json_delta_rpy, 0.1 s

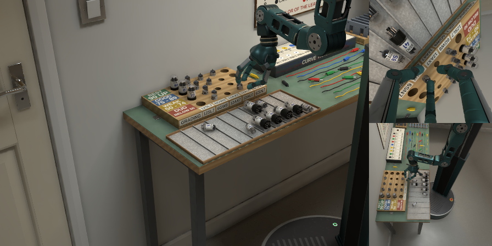R 287 -251 92, 52 -14 -84, 64 -59 49, 33, tips 0 -25 153, 21 12 153, -22 12 152. Base. Camera 588 1357 859, -4 -87 -49, -100 8 -4

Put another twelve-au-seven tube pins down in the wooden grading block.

{"arm": {"position": {"x": -8.6, "y": 5.7, "z": -1.9}, "rotation": {"roll": 2.9, "pitch": -1.7, "yaw": -6.6}}}
